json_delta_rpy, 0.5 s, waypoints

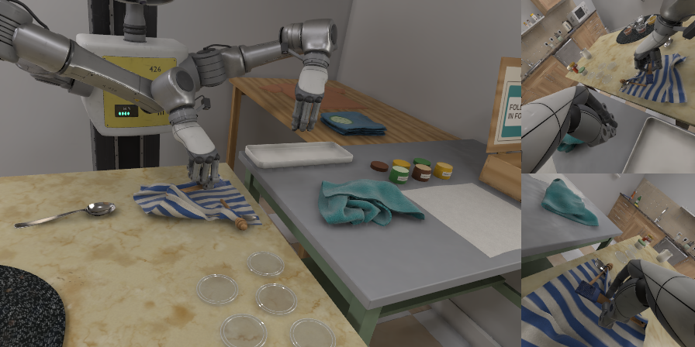R 562 33 807, 0 0 -100, 98 21 0, 2, tips 18 39 122, 19 64 124, 7 49 68, -11 46 60. L 540 299 934, -8 5 -100, -82 57 9, 0, tips 18 -47 133, 26 -57 136, 6 -55 134, -11 -55 131. Base. Camera 1307 -284 1245, -76 48 -44, 48 87 13

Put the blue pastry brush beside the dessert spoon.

{"right": {"position": {"x": 48.6, "y": -38.1, "z": 10.9}, "rotation": {"roll": 0.1, "pitch": 0.0, "yaw": 0.0}, "grip": 0.00, "thumb": {"thumb_x": 1.0, "thumb_y": 7.5, "thumb_z": -2.9}, "index": {"index_x": 1.4, "index_y": -8.0, "index_z": -3.9}, "middle": {"middle_x": 0.0, "middle_y": -0.9, "middle_z": 0.7}, "ring": {"ring_x": 0.0, "ring_y": 0.0, "ring_z": -0.1}}, "left": {"position": {"x": -0.1, "y": -0.9, "z": 0.4}, "thumb": {"thumb_x": 0.0, "thumb_y": -1.9, "thumb_z": -0.9}, "index": {"index_x": -1.5, "index_y": 2.9, "index_z": -0.4}, "middle": {"middle_x": 0.0, "middle_y": 0.2, "middle_z": -0.1}, "ring": {"ring_x": 0.0, "ring_y": -0.1, "ring_z": 0.0}}}
